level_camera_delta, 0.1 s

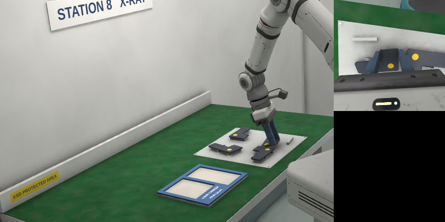R 305 650 1697, 27 95 -13, -41 -1 -91, 40. Base. Camera 679, -3 29 96, 100 10 0

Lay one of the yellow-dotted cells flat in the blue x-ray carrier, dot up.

R500495500500500500495 B500500500
